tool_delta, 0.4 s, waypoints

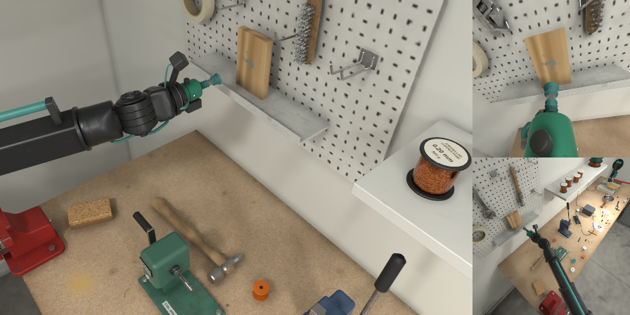R -23 461 740, 76 0 65, 65 -1 -76, 40. Camera 888, 2 68 73, 100 -3 0

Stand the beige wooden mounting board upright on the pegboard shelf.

R500500470
